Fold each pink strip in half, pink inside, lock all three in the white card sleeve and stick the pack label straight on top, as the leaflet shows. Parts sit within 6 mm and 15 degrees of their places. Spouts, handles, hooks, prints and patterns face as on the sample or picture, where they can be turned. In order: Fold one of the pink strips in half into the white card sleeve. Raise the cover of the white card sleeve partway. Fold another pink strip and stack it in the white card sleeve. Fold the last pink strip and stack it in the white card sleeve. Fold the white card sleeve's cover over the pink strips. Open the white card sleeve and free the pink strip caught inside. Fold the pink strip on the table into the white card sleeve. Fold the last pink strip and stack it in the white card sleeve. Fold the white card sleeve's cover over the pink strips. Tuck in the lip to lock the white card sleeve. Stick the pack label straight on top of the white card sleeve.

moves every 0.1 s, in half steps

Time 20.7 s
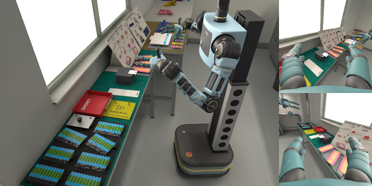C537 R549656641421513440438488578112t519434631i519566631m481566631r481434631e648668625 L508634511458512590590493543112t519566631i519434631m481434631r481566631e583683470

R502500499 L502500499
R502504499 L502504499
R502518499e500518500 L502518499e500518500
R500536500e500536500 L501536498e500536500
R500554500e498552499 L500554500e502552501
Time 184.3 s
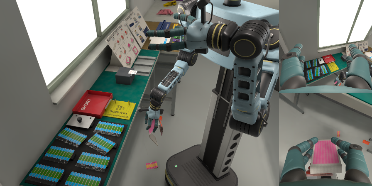C537 R507726473479598498488500599031t519474630i519521629m481541631r481458631e565647530 L515556398423512563563493578112t519566631i519434631m481434631r481566631e581621374

R515410574500514500500
R517402581500516500500e544480570
R518398585500516500500e541476571
R516398584500516500500e538474566
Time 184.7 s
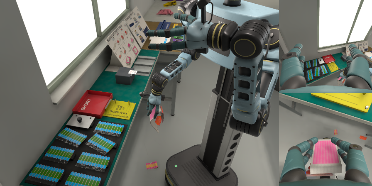C537 R510708488479598499498501600031t519474630i519521629m481541631r481458631e572644542 L515556398423512563563493578112t519566631i519434631m481434631r481566631e581621374

R513402588502516501500e538472560
R510408591502516501500e537470557
R508418597502518499500e534466554
R503428599502518499500e532464552
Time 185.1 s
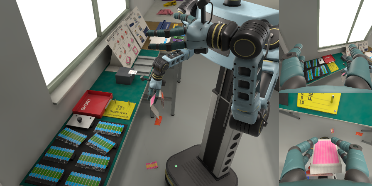C537 R511693503479598501507501600031t519474630i519521629m481541631r481458631e579638552 L515556398423512563563493578112t519566631i519434631m481434631r481566631e581621374

R501436601502518499500e531462549
R496444601502516501500e530462545
R488450601500516500500e523466541
R479456598500514500500
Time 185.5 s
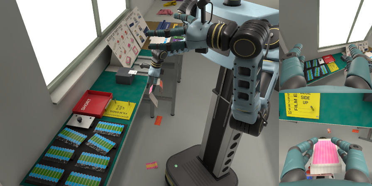C537 R510684520479598503517501599031t519474630i519521629m481541631r481458631e584632560 L515556398423512563563493578112t519566631i519434631m481434631r481566631e581621374

R459466586502512501500
R441476572502508501500
R422486558
R413494547e428520509
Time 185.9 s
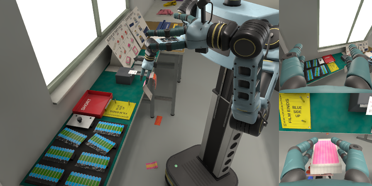C537 R500680531480598504521500598031t519474630i519521629m481541631r481458631e581632563 L515556398423512563563493578112t519566631i519434631m481434631r481566631e581621374

R410498542
R409500537
R409498537
R410498535
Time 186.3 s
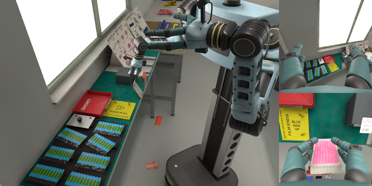C537 R484680538480598504521500598031t519474630i519521629m481541631r481458631e568635564 L515556398423512563563493578112t519566631i519434631m481434631r481566631e581621374

R412498536
R414500535
R431500529
R450498520e453494503
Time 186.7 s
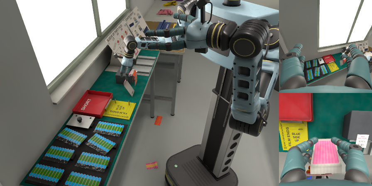C537 R472681543480598504521500598031t519474630i519521629m481541631r481458631e555636563 L515556398423512563563493578112t519566631i519434631m481434631r481566631e581621374

R474498511
R488498505
hold
hold
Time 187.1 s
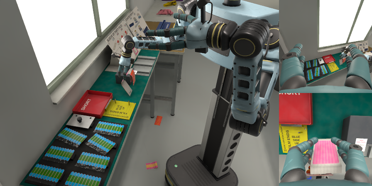C537 R468681544480598504521500598031t519474630i519521629m481541631r481458631e552635564 L515556398423512563563493578112t519566631i519434631m481434631r481566631e581621374

hold
hold
hold
hold
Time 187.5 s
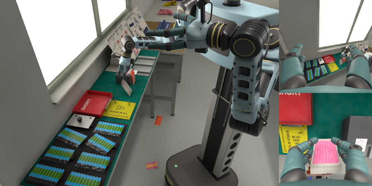C537 R468681544480598504521500598031t519474630i519521629m481541631r481458631e552635564 L515556398423512563563493578112t519566631i519434631m481434631r481566631e581621374

hold
hold
hold
hold
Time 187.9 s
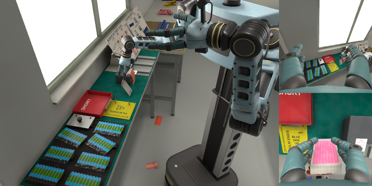C537 R468681544479598504521500598031t519474630i519521629m481541631r481458631e552635564 L515556398423512563563493578112t519566631i519434631m481434631r481566631e581621374

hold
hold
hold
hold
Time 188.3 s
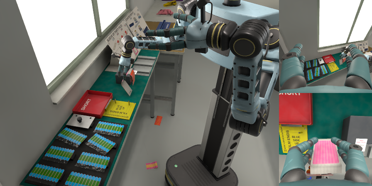C537 R468681544479598504521500598031t519474630i519521629m481541631r481458631e552635564 L515556398423512563563493578112t519566631i519434631m481434631r481566631e581621374

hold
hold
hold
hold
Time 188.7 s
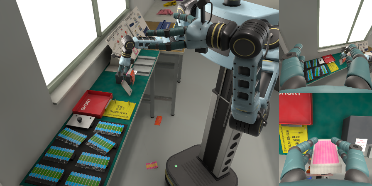C537 R468681544479598504521500598031t519474630i519521629m481541631r481458631e552635564 L515556398423512563563493578112t519566631i519434631m481434631r481566631e581621374

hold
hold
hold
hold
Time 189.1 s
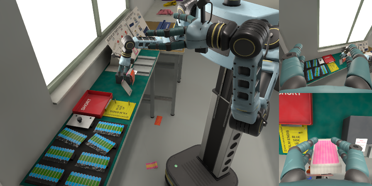C537 R468681544479598504521500598031t519474630i519521629m481541631r481458631e552635564 L515556398423512563563493578112t519566631i519434631m481434631r481566631e581621374

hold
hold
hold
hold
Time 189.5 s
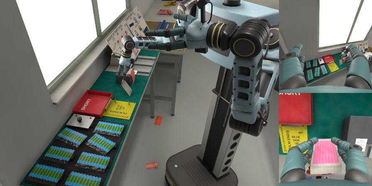C537 R468681544479598504521500598031t519474630i519521629m481541631r481458631e552635564 L515556398423512563563493578112t519566631i519434631m481434631r481566631e581621374

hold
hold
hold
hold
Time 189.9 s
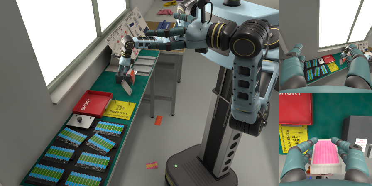C537 R468681544479598504521500598031t519474630i519521629m481541631r481458631e552635564 L515556398423512563563493578112t519566631i519434631m481434631r481566631e581621374

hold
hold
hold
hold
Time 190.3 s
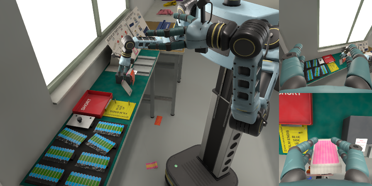C537 R468681544479598504521500598031t519474630i519521629m481541631r481458631e552635564 L515556398423512563563493578112t519566631i519434631m481434631r481566631e581621374

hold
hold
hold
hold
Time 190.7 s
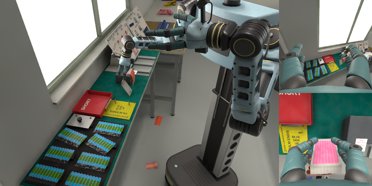C537 R468681544479598504521500598031t519474630i519521629m481541631r481458631e552635564 L515556398423512563563493578112t519566631i519434631m481434631r481566631e581621374

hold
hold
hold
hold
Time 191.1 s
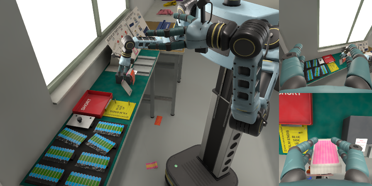C537 R468681544479598504521500598031t519474630i519521629m481541631r481458631e552635564 L515556398423512563563493578112t519566631i519434631m481434631r481566631e581621374

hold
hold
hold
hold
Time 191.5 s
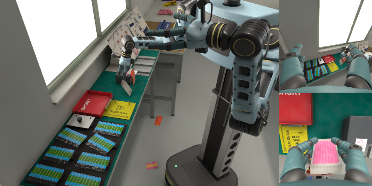C537 R468681544479598504521500598031t519474630i519521629m481541631r481458631e552635564 L515556398423512563563493578112t519566631i519434631m481434631r481566631e581621374

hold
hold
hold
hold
